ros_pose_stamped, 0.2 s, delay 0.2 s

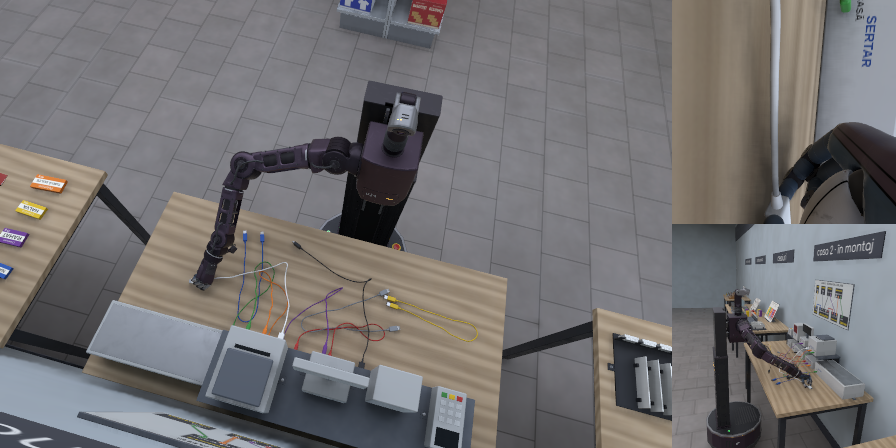R 475 -567 805, 26 -67 -69, 93 37 0, 6, tips 15 24 92, 15 48 94, 5 37 58, -8 33 52, -17 33 47. Base. Camera 800 -71 2210, -43 -4 -90, -22 97 6
pose: {position: {x: 0.4749, y: -0.5666, z: 0.8047}, orientation: {x: 0.518, y: 0.760, z: -0.220, w: 0.324}}
gripper: {position: 0.0059}
thumb: {thumb_x: 0.0148, thumb_y: 0.0237, thumb_z: 0.0920}
index: {index_x: 0.0154, index_y: 0.0478, index_z: 0.0938}
middle: {middle_x: 0.0055, middle_y: 0.0365, middle_z: 0.0576}
ring: {ring_x: -0.0081, ring_y: 0.0333, ring_z: 0.0517}
little: {little_x: -0.0172, little_y: 0.0328, little_z: 0.0471}
base: {forward: 0.0000, left: 0.0000, turn_left: 0.000}

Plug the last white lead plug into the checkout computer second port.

pose: {position: {x: 0.4757, y: -0.5668, z: 0.8038}, orientation: {x: 0.518, y: 0.760, z: -0.220, w: 0.324}}
gripper: {position: 0.0000}
thumb: {thumb_x: 0.0178, thumb_y: 0.0472, thumb_z: 0.0763}
index: {index_x: 0.0216, index_y: 0.0221, index_z: 0.0705}
middle: {middle_x: 0.0055, middle_y: 0.0365, middle_z: 0.0551}
ring: {ring_x: -0.0081, ring_y: 0.0333, ring_z: 0.0494}
little: {little_x: -0.0172, little_y: 0.0328, little_z: 0.0454}
